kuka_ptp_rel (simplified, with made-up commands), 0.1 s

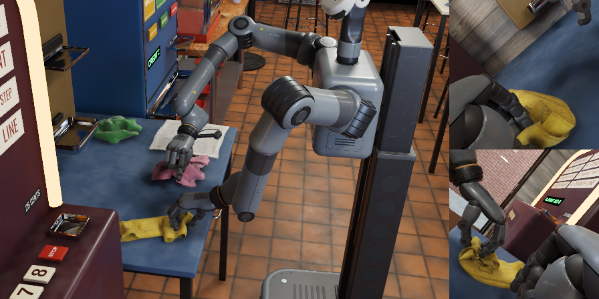R joints 94 41 -109 89 -133 -19 -133, 519 119 841, 13 52 -84, 18 82 54, 0, tips 24 43 81, 23 47 124, 6 44 75, -13 40 67. L joints -66 144 12 123 -30 -48 158, 477 272 783, 33 1 -94, -94 6 -33, 15, tips 17 -31 123, 25 -62 125, 6 -63 124, -14 -60 121. Torso joints 573. Base. Camera 279 1497 1705, 6 -87 -48, -100 -9 3

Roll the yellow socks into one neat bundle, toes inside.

R: PTP_REL {A1 0.00, A2 0.03, A3 0.05, A4 0.10, A5 0.03, A6 0.10, A7 -0.08}
L: PTP_REL {A1 0.13, A2 0.05, A3 -0.26, A4 0.09, A5 -0.29, A6 -0.44, A7 0.31}
L: GRIP(0.0)
